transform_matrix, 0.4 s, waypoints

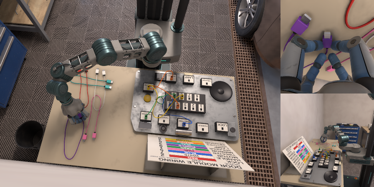R 587 -341 23, 26 22 -94, 5 97 24, 21, tips 0 -24 157, 23 0 156, 0 16 153, -16 0 153. Base. Camera 830 6 1074, -38 -3 -93, -11 99 1
matrix: -0.964 0.054 0.261 0.587 0.113 0.969 0.218 -0.341 -0.242 0.240 -0.940 0.023; gripper: 0.021; thumb: 0.000 -0.024 0.157; index: 0.023 0.000 0.156; middle: 0.000 0.016 0.153; ring: -0.016 0.000 0.153
base: 0.000 0.000 0.000

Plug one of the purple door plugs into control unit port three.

matrix: -0.957 -0.213 0.198 0.585 -0.152 0.946 0.285 -0.332 -0.248 0.242 -0.938 0.022; gripper: 0.005; thumb: 0.000 -0.019 0.154; index: 0.016 -0.001 0.153; middle: 0.000 0.015 0.153; ring: -0.015 0.000 0.153
